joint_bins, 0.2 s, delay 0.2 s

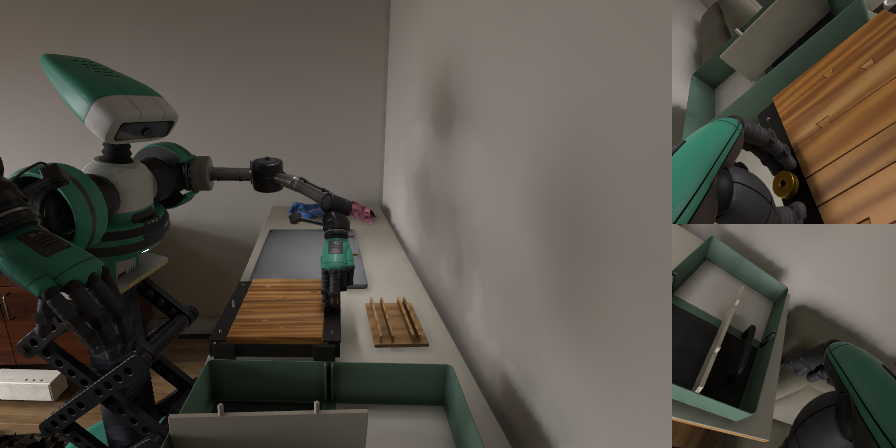R joints 17 65 44 105 71 -106 -2, 401 -524 297, -1 0 -100, 100 -2 -1, 96, tips 15 -12 123, 21 106 124, 4 106 125, -13 107 122, -28 104 102. L joints 100 18 -96 64 117 -55 -43, 602 -34 112, 1 0 -100, -17 98 0, 31, tips 15 -24 125, 24 -69 126, 6 -71 126, -10 -41 63, -22 -40 57. Torso joints 204. Base. Camera 767 -884 566, -17 94 -30, 98 18 0

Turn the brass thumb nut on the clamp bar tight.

128 128 127 126 128 129 127 255 128 128 128 128 128 128 128 128 128 128 128 128 128 128 128 125 106 131 104 127 125 128 78 128 128 128 128 128 128 128 130 127 128 128 129 128 128 128 128 128 128 128
